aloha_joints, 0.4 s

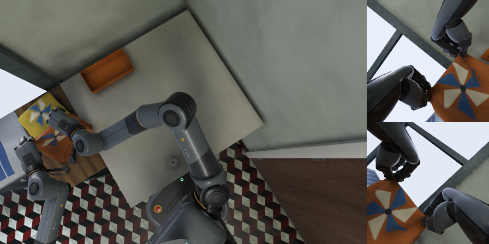R joints 116 52 -122 109 25 -53 113, 688 -46 1002, 52 -8 -85, 85 13 51, 0, tips 17 34 124, 24 50 125, 6 50 126, -13 47 121. L joints 63 59 -63 109 19 -52 60, 699 93 1002, 54 2 -84, -79 36 -50, 0, tips 14 -43 121, 24 -56 125, 6 -57 126, -13 -48 121. Torso joints 559. Base. Camera 222 -234 2049, 9 -10 -99, -77 -64 0
[1.092, 1.033, -1.094, 1.903, 0.325, -0.900, 1.051, 0.00, 0.014, -0.043, 0.121, 0.024, -0.056, 0.125, 0.006, -0.057, 0.126, -0.013, -0.048, 0.121, 2.022, 0.910, -2.136, 1.909, 0.437, -0.934, 1.974, 0.00, 0.017, 0.034, 0.124, 0.024, 0.050, 0.125, 0.006, 0.050, 0.126, -0.013, 0.047, 0.121, 0.559, 0.000, 0.000, 0.000]

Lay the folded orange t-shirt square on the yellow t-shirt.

[1.065, 0.956, -1.106, 1.771, 0.229, -0.818, 1.067, 0.00, 0.023, -0.076, 0.102, 0.022, -0.032, 0.113, 0.006, -0.042, 0.118, -0.013, -0.048, 0.121, 1.936, 0.854, -2.128, 1.788, 0.361, -0.895, 2.001, 0.00, 0.023, 0.075, 0.102, 0.022, 0.025, 0.112, 0.006, 0.036, 0.118, -0.012, 0.048, 0.120, 0.559, 0.000, 0.000, 0.000]
